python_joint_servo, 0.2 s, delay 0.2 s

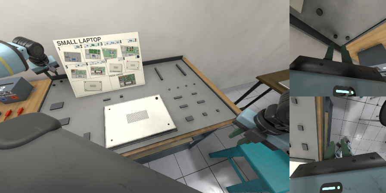R joints 116 57 -89 122 -93 89 -85, 435 -250 86, 1 0 -100, -51 -86 0, 20. L joints 109 82 -85 71 72 -74 -122, 466 737 77, 13 33 -93, -92 40 1, 23. Torso joints 378. Base. Head 21 50. Camera 197 28 476, 60 23 -77, 36 -93 0
right.servo_j([2.029, 0.995, -1.561, 2.124, -1.615, 1.555, -1.475])
right.gripper.move(0.020)
left.servo_j([1.909, 1.431, -1.489, 1.231, 1.259, -1.287, -2.124])
left.gripper.move(0.023)
torso.move(0.378)
base.move(0.000, 0.000, 0.000)
head.move(0.365, 0.872)

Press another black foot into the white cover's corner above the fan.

left.servo_j([1.890, 1.398, -1.493, 1.194, 1.246, -1.254, -2.111])
